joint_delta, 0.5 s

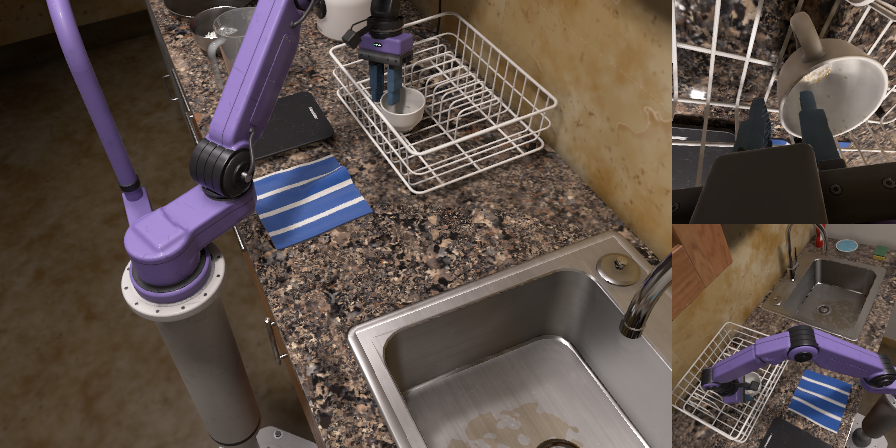R joints -22 -11 44 76 -8 74 5, 485 256 83, -13 -25 -96, 53 -83 14, 28. Camera 60 -725 876, 20 65 -73, 93 -36 -7

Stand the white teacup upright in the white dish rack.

R498499406497504596490533
